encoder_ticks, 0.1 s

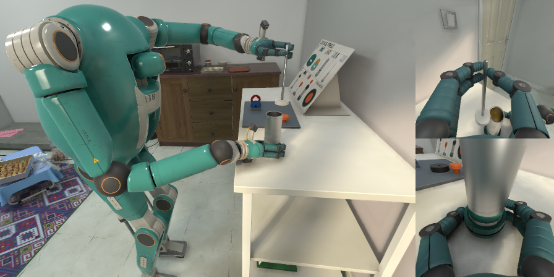R joints 23 10 -21 90 49 -28 46, 545 11 796, 68 67 -29, 72 -69 12, 67, tips 0 -43 145, 12 41 146, -12 42 146. L joints 70 69 -62 111 136 3 37, 570 61 1099, 58 -82 -6, -82 -58 1, 3, tips 0 11 145, 12 -9 146, -12 -9 146. Torso joints 470. Base. Camera 459 -687 1205, -18 86 -47, 98 16 -7
2313,2165,1809,3077,2600,1724,2576,67,0,-43,145,12,41,146,-12,42,146,2848,2833,1344,3310,3598,2078,2470,3,0,11,145,12,-9,146,-12,-9,146,470,0,0,2048

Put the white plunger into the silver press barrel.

2313,2166,1808,3076,2602,1724,2575,64,0,-41,145,12,41,146,-12,40,146,2860,2789,1350,3268,3589,2047,2469,0,0,0,140,12,-1,143,-12,-1,143,470,0,0,2048
